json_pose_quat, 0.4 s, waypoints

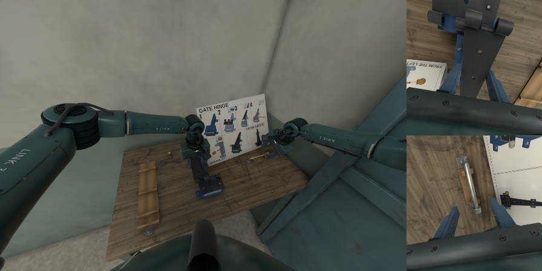R 593 -322 78, 32 10 -94, 89 31 34, 60. L 496 33 95, 0 -1 -100, -31 95 -1, 47. Base. Camera 115 0 573, 77 0 -64, 0 -100 0
{"right": {"position": [0.593, -0.322, 0.078], "rotation": [0.103, 0.571, 0.803, 0.137], "gripper": 0.060}, "left": {"position": [0.496, 0.033, 0.095], "rotation": [0.000, -0.157, 0.988, -0.003], "gripper": 0.047}, "base": [0.000, 0.000, 0.000]}

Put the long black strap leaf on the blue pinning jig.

{"left": {"position": [0.500, 0.029, 0.095], "rotation": [0.001, -0.162, 0.987, -0.004], "gripper": 0.038}}
